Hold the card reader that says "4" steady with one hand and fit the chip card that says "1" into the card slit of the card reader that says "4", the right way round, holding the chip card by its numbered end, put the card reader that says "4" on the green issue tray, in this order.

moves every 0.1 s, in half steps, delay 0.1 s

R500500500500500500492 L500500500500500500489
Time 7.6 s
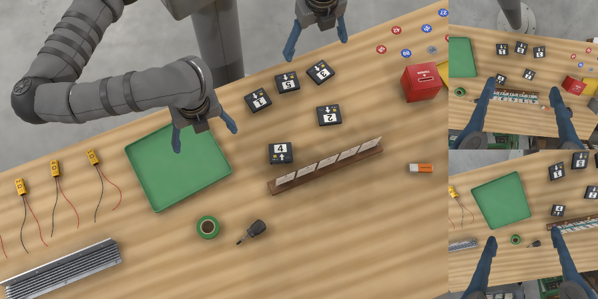C567 R465749359500600500595500532124e384703364 L532739412500600500595500532124e593678469

R504504501 L503502499500498500500
R509508503500502500484 L506506496500492500478
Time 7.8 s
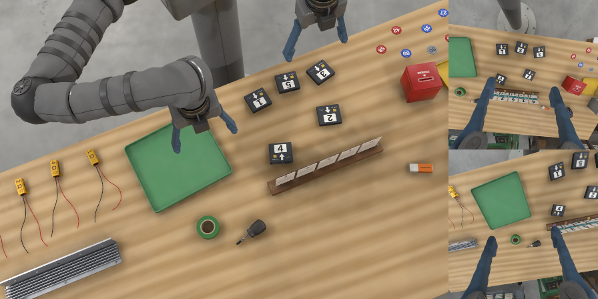C567 R465749359500600500595500532124e384703364 L532739412500600500595500532124e593678469

R521520507500504500500 L515512488500484500500
R535534510500506500476 L524520481500472500485
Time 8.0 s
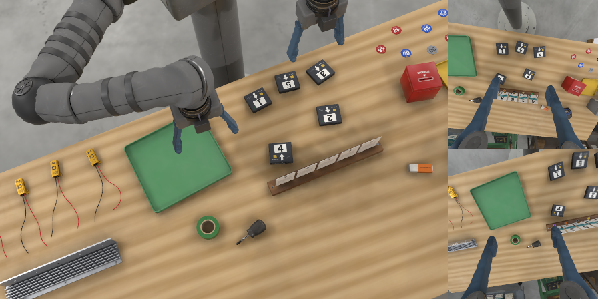C567 R466749360500600500595500531124e385703364 L532740411500600500594500534102e593678469

R548548514500508500500 L531526472500464500500
R559558518500510500468 L536530468500458500489
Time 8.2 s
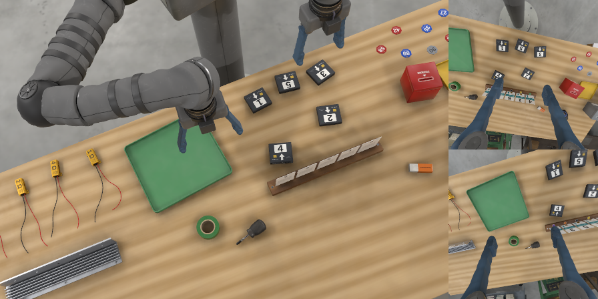C567 R470754361500600500596500529111e389705362 L535742409500600500589500545091e594680468

R567564521500512500500 L537530466500456500500
R571568522500512500492 L539530467500454500488
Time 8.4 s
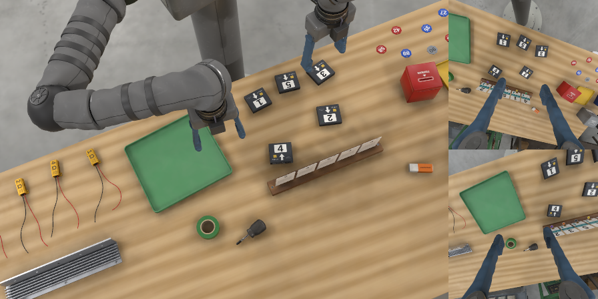C567 R474758362499600500596500526092e391707361 L538744407500600500585500553080e594681468

R573568523501512498500 L539532467498454499500
R573570521499512497500 L539532467498454499489
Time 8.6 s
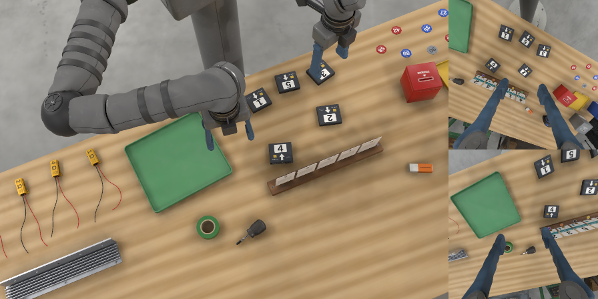C567 R481764364499600500597501523085e397710360 L541747404500600501576500564069e594683468

R571570522499512497500 L539532467498454499500
R571574520498512499500e569556496 L540532465500454500488
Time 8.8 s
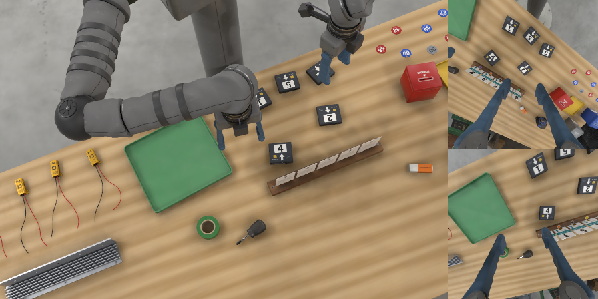C567 R487770366500600500598500519085e403713359 L544750401500600500567500574058e595685467

R571582522500512500500 L540532465500454500500
R573592523501512498500 L537532466500454500500
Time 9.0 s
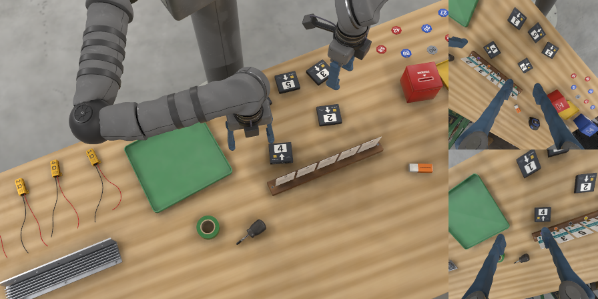C567 R493776368499600500599501516085e409718358 L548752398500600500556500583047e595687467

R571600522501512498500 L537532466498454499500
R565604520499510497500 L537532466498454499500
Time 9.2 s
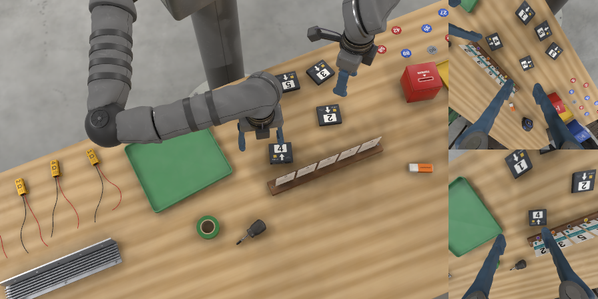C567 R499784370499600500599501512085e416723358 L551755395500600501544500590046e595689466

R557596518499510497500 L539532467498454499500
R545584516499508497500 L539532467499456497500
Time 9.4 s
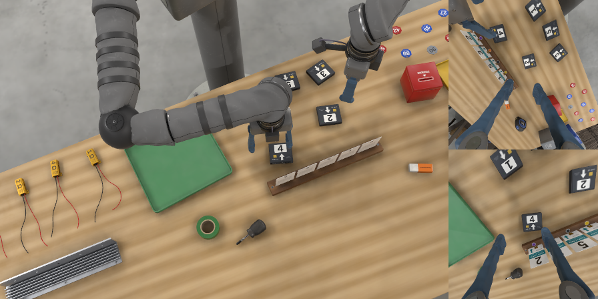C567 R505793372499600500600501509085e421728359 L554758392500600500531500595046e595691465

R535562510 L537532466501456498500
R523542506498504499500 L537530466500456500500
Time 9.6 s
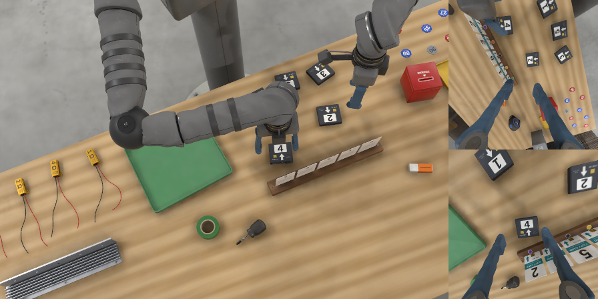C567 R509800373500600500600500506085e425733361 L557761389500600500518500598046e595693464

R513524505e512522508 L536528468498458499500
L533526473498462499500
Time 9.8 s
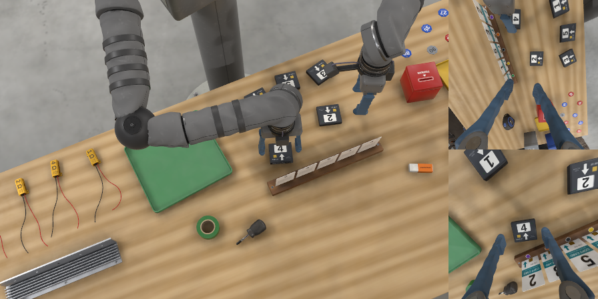C567 R511803373500600500600500505085e428736362 L560763386500600501505499600046e594695463

L524520479498470499500
L516514484500480500500
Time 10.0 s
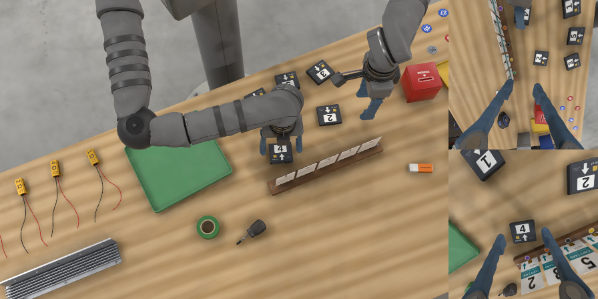C567 R511804374500600500600500505085e428737362 L563765384500600500494500600046e594697462

L510508491500488500500
R500500500
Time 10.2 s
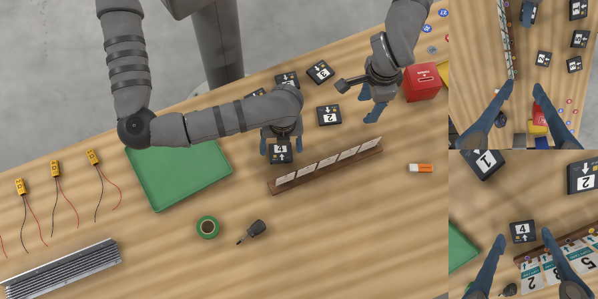C567 R511804374500600499600500505085e428737362 L565767383500600500487500599046e594698461

hold
hold
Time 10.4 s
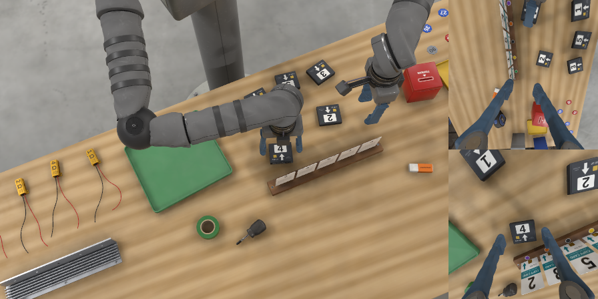C567 R511804374500600499600500505085e428737362 L565767383500600500486500599046e594699461

R500512500
R500524500
R500536500
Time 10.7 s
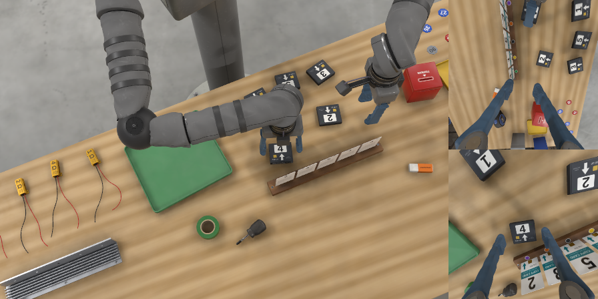C567 R511804374500600499600500505085e428738362 L565767383500600500486500599046e594699461

R501542498
R500538500
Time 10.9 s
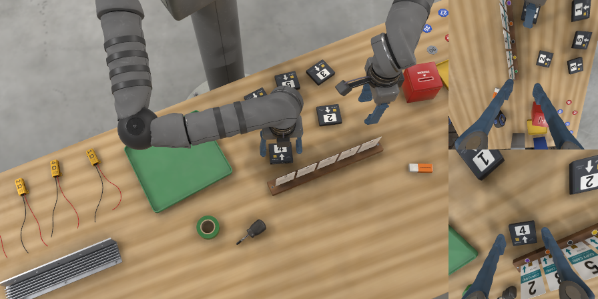C567 R511808373500600500600500505085e428740363 L565767383500600500486500599046e594699461

R500528500
R500514500
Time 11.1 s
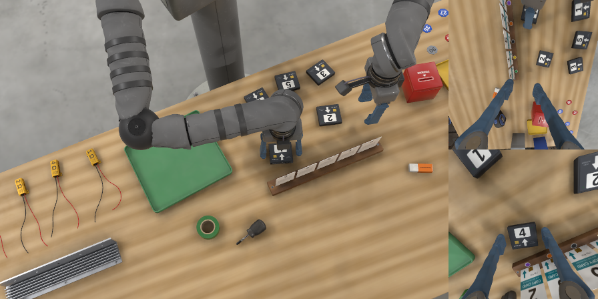C567 R511811373500600500600500505085e429741363 L565767383500600500486500599046e594699461

hold
hold
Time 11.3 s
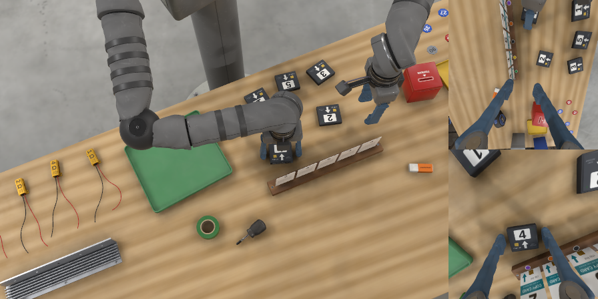C567 R511813374500600500600500505085e428742364 L565767383500600500486500599046e594699461

R500500500500500500460
R500500500500500500460
R500500500500500500460
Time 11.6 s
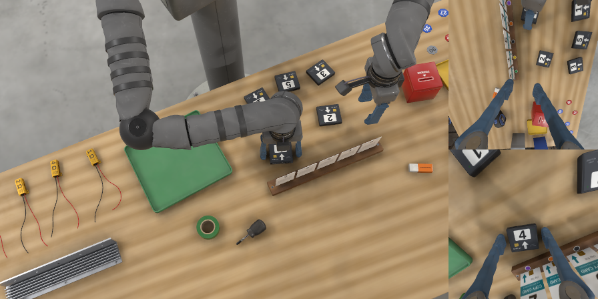C567 R511813374500600500600500505084e428742364 L565767383500600500486500599046e594699461

R500500500500500500460
R498502499500500500460
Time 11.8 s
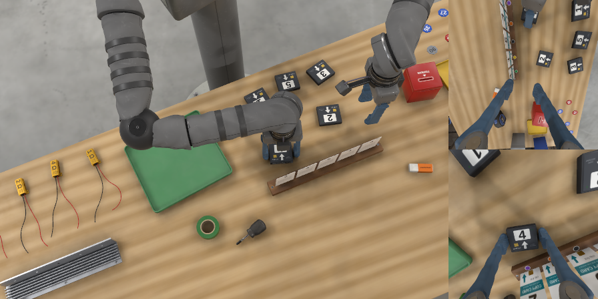C567 R511813374500600500600500505064e428742364 L565767383500600500486500599046e594699461

R500502500500500500490
R500500500502500501490
R500492500502500501490
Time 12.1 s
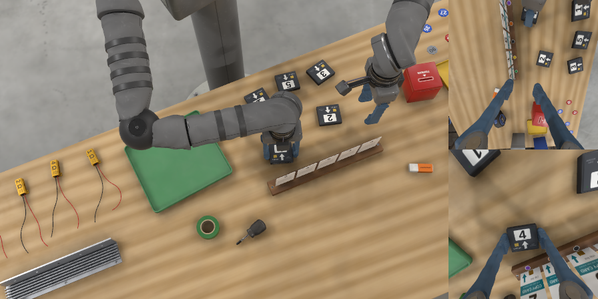C567 R511813373500600499600500505064e428742364 L565767383500600500486500599046e594699461

R500482500 L500502500
R500462500498498499500 L494510492500496500500
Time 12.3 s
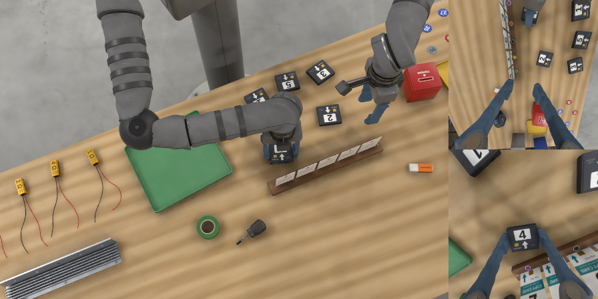C567 R511813374500600500600500505064e428742364 L565767383500600500486500599046e594699461

R501446504496494499500 L488526481500490500500
R501436509494484498500 L475552462500482500500
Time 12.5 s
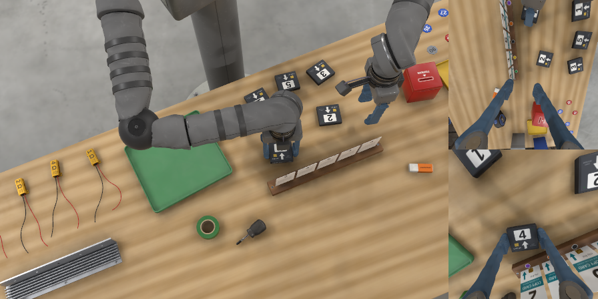C567 R511810373500600500600500505064e428740363 L565767382500600500486500599046e594699461

R502438513491474497500e499462489 L466574446498474499500
R502444518487464495500e501464490 L462582438498472499500
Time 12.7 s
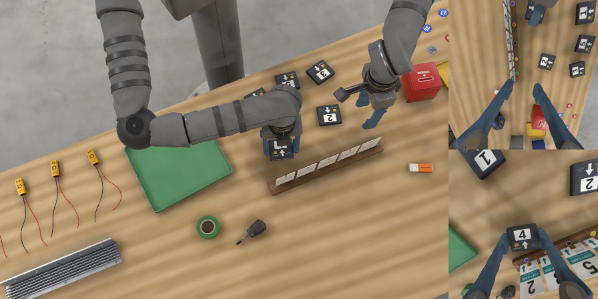C567 R511805374501600498600499509064e428737362 L563771380500600500481500598046e592701458

R502450520485460495500e501466492 L463578443498472499500
R501456522484456497500e501464492 L473560457498478499500
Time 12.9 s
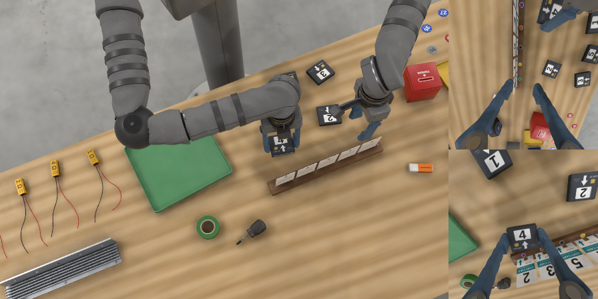C567 R511800375503600495598498518064e428734361 L560778374500600500473500596046e588706453

R503458522484456497500 L481542470498486499500
R503458522485456495500 L491522484
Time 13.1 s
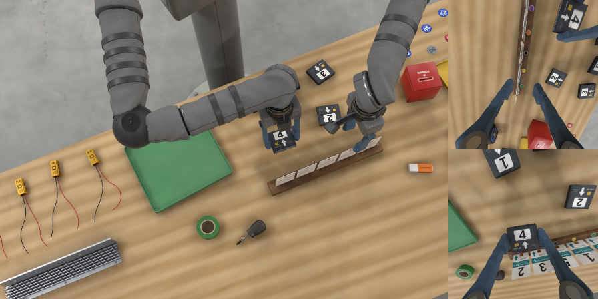C567 R511796377505599490595498531064e428731360 L557784370500600500466500594046e584710449

R505458523485456495500
R503458522485456495500 L499502497500498500500
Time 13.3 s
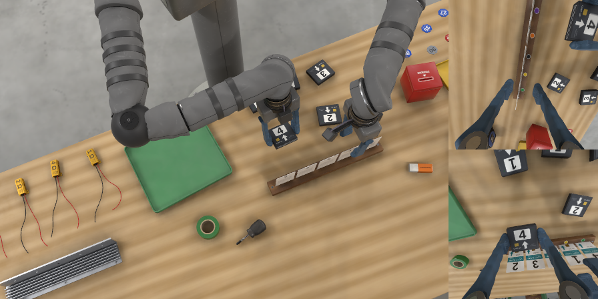C567 R512791380509599485589499546064e428726359 L556787368500600500464500593046e582712447

R503458522485456495500
R503458522485456495500
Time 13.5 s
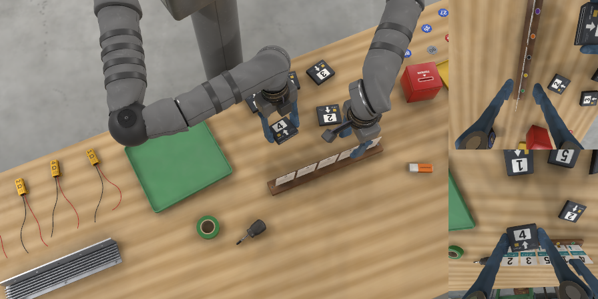C567 R512788381512598483584500555064e428724359 L556787368500600500463500593046e582712447

R505458523483456494500
R505458523483458494500
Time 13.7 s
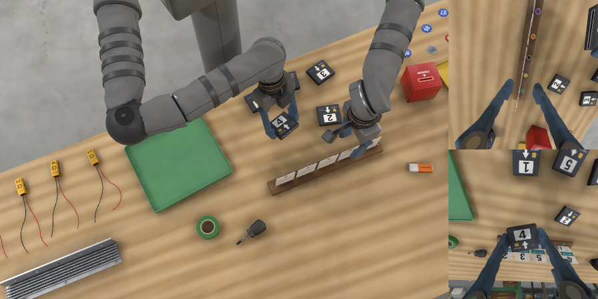C567 R512784383517596479573502568064e427719358 L556787368500600500463500593046e582712447

R504458525483458494500e497450497
R502458524485456495500e495448496
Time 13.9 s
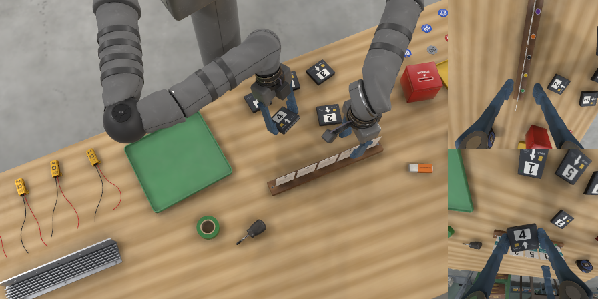C567 R513781385520595477567504575064e427718358 L556787368500600500463500593046e582712447

R502458524484456497500
R504462520486462497500e492452499
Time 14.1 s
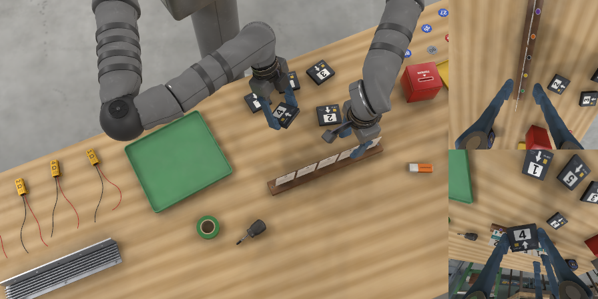C567 R513778387525594475556507582064e427713358 L556787368500600500463500593046e582712447

R502468518489468496500e494452500
R502476513491476497500e494462500
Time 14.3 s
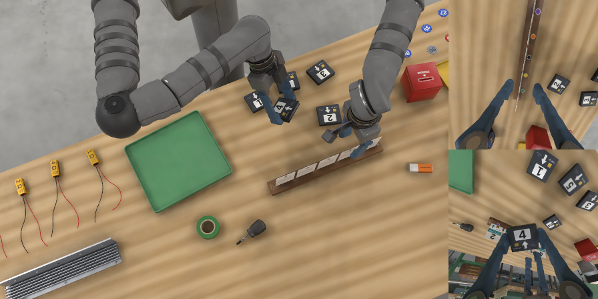C567 R513774389529592474546510588064e426709358 L556787368500600500463500593046e582712447

R501484509494482498500e494476500
hold
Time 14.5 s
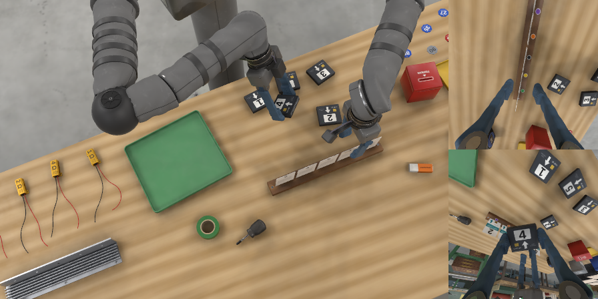C567 R514772390532591474539512591064e426705358 L556787368500600500463500593046e582712447

hold
hold
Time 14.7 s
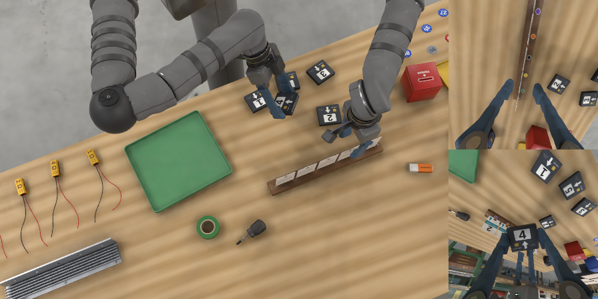C567 R514771391533591474535513593064e425704358 L556787368500600500463500593046e582712447

L500506500
L501516498
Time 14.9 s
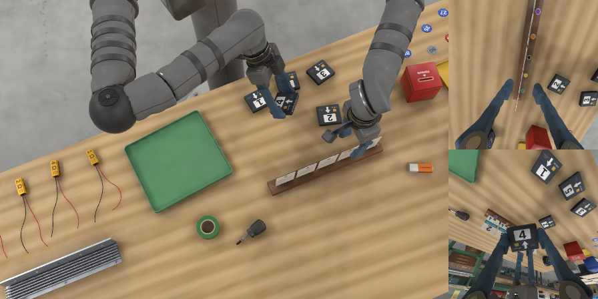C567 R514771391534591474535513593064e425704358 L556787368500600500463500593046e582712447

L501530498
L499540497e496532499
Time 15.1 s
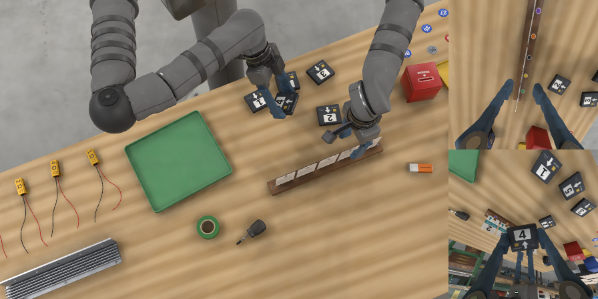C567 R514771391534591474535513593064e425704358 L556788368500600500463500593046e582712447

L498542499
L498538499
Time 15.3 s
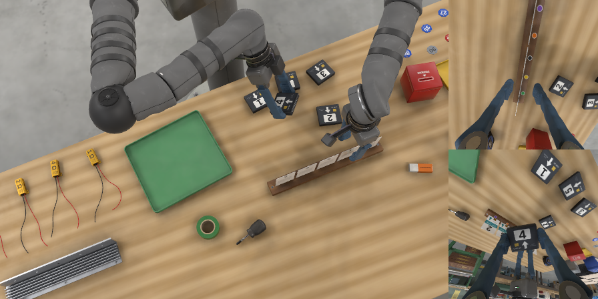C567 R514771391534591474535513593064e425704358 L556792368500600500463500593046e582715446

L498528499
L498518499
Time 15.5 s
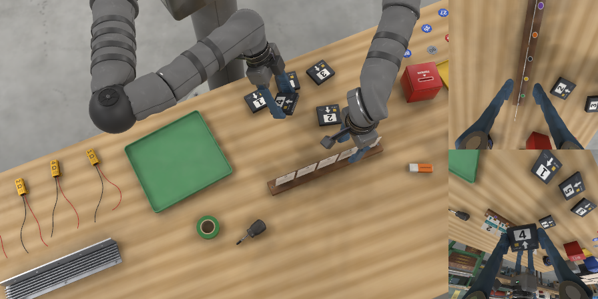C567 R514771391534591474535513593064e425704358 L556795368500600500463500593046e581717446

hold
R500500500498500499500 L500504500
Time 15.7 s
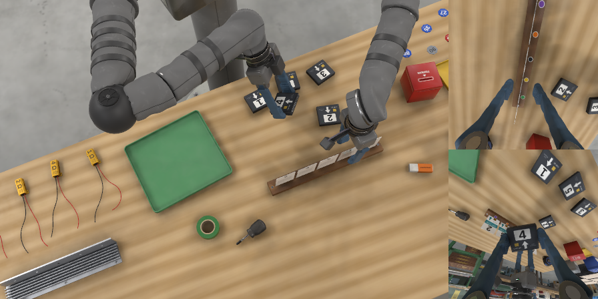C567 R514771391534591474535513593064e425704358 L556796368500600500463500593046e581718446

hold
L500500500500500500460
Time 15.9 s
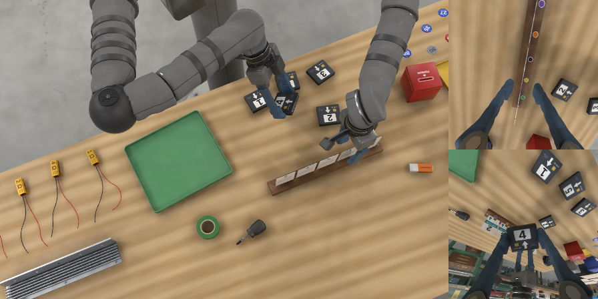C567 R514771391534591474535514593064e425704358 L555797368500600500463500593046e581719446

L500500500500500500460
L500500500500500500460
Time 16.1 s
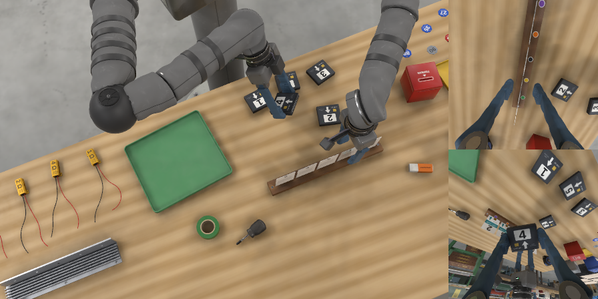C567 R514771391534590474535514593064e425704358 L556797368500600500463500593046e581719446

hold
L500500500500500500463
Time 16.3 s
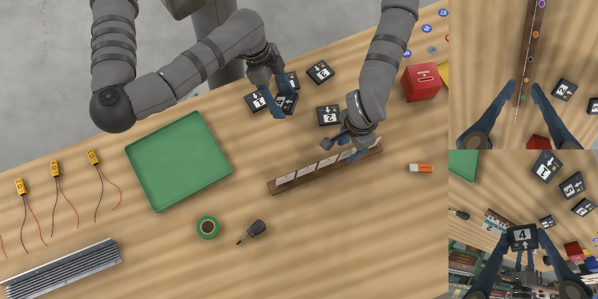C567 R514771391534590474535514593064e425704358 L556797368500600500463500593012e581719446

hold
hold
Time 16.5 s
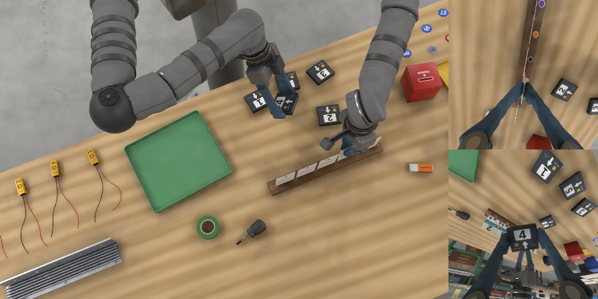C567 R514771391534590474535514593064e425704358 L556797368500600500463500593000e581719446

hold
L500498500
L500492500
L499482502
L494460513501498503500
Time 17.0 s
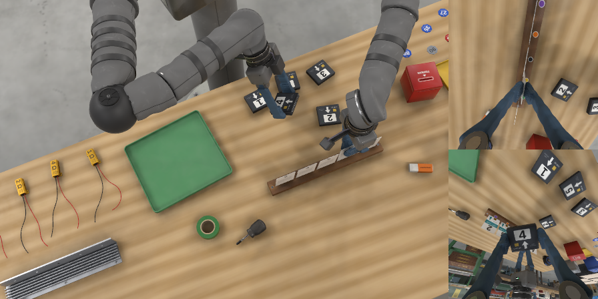C567 R514771391534590474535514593064e425704358 L556796368500600500463500593000e581718446

L487440525506496506500
L481428538512490515500
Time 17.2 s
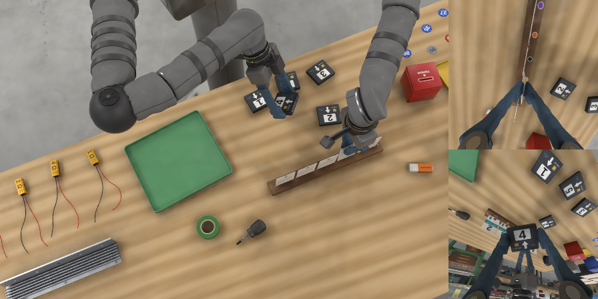C567 R514771391534590474535514593064e425704358 L555794368500600500463500593000e582717447

L478430545518484521500
L478442539523480527500
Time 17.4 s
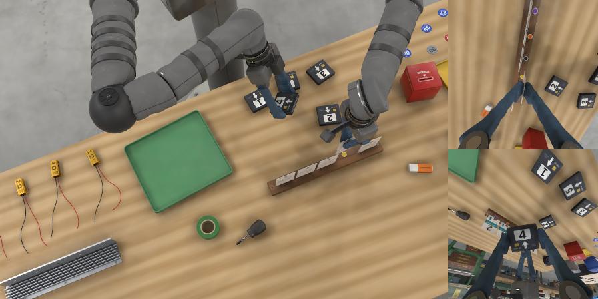C567 R514771391534590474535514593064e425704358 L553786372495600504460495591000e584712449

L481454530526480530500
L483464518527478533500
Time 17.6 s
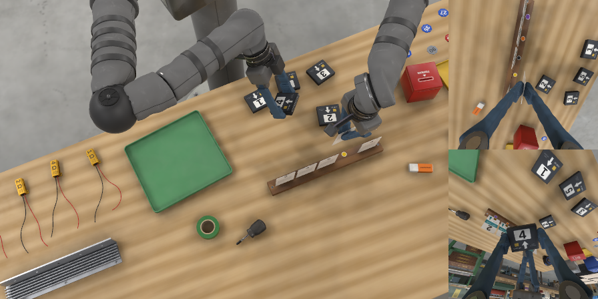C567 R514771391534590474535514593064e425704358 L552782375489599508456488589000e585711449

L485468514527478533500
L485468512525478532500
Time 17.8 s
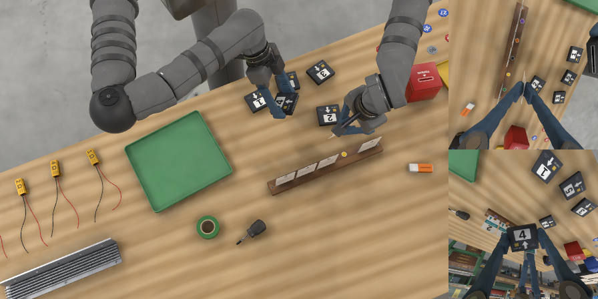C567 R514771391534590474535514593064e425704358 L550779377479597515452477585000e584711448

L486468510525478532500
L486468510525478532500
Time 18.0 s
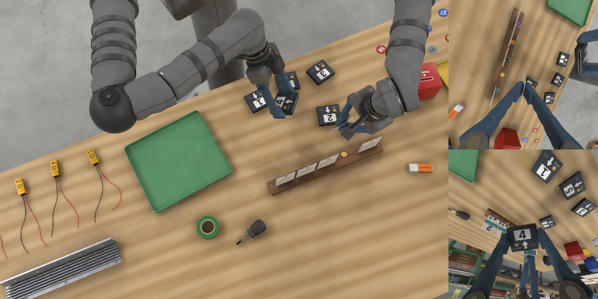C567 R514771391534590474535514593064e425704358 L549776378469593520450466579000e583711447

L486468510525478532500
L486468510525478532500
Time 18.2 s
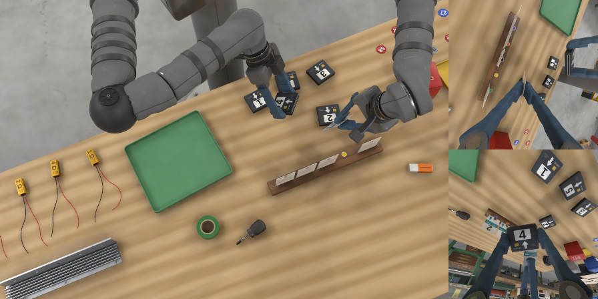C567 R514771391534590474535514593064e425704358 L548773379459588524448455573000e581712446

L486468510523478531500
L488468511525478532500
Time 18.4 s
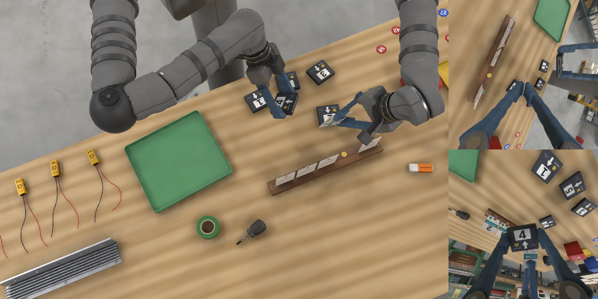C567 R514771391534590474535514593064e425704358 L547771380449581528448445566000e580712445

L489468509525478532500
L489468509525478532500
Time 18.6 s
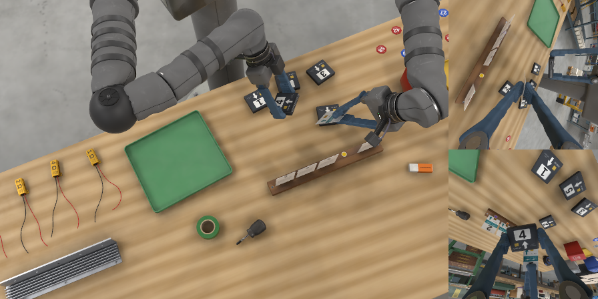C567 R514771391534590474535514593064e425704358 L545767381437572530450434556000e579714444

L487468508526478530500
L486468510526478530500
